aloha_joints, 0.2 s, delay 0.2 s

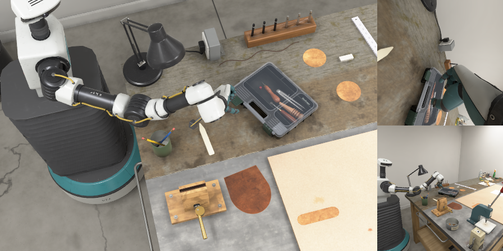R joints 85 31 56 59 -109 -105, 669 -413 1046, 62 -3 -78, -5 100 -8, 29, tips 15 16 124, 15 77 125, 6 43 74, -10 40 66, -21 39 60. Torso joints 222. Camera 411 -1227 2506, 5 47 -88, 97 -23 -7
[1.479, 0.547, 0.974, 1.023, -1.899, -1.825, 0.30, 0.015, 0.016, 0.124, 0.015, 0.077, 0.125, 0.006, 0.043, 0.074, -0.010, 0.040, 0.066, -0.021, 0.039, 0.060, 0.222]

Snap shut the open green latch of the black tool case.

[1.435, 0.516, 0.935, 1.008, -1.876, -1.836, 0.30, 0.015, 0.016, 0.124, 0.015, 0.077, 0.125, 0.006, 0.044, 0.075, -0.010, 0.040, 0.066, -0.021, 0.039, 0.060, 0.222]
